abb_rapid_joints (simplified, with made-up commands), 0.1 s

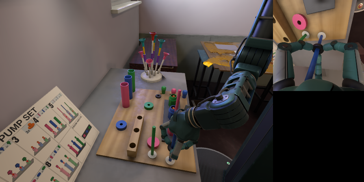R joints -81 11 79 -47 -90 -75, 239 362 92, 17 14 -98, -93 35 -11, 30, tips 0 -25 136, 20 11 136, -19 11 136. Torso joints 840. Base. Camera 178 685 549, 44 -70 -56, -85 -52 -2
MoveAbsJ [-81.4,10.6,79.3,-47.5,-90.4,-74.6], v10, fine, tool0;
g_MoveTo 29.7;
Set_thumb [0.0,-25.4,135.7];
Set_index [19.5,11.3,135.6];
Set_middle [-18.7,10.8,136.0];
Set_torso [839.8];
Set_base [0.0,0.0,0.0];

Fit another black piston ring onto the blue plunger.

MoveAbsJ [-79.0,13.5,76.9,-43.6,-92.4,-79.9], v200, fine, tool0;
g_MoveTo 29.5;
Set_thumb [0.0,-26.4,135.7];
Set_index [19.5,10.3,135.6];
Set_middle [-19.7,10.8,136.0];
Set_base [-0.2,0.0,0.0];
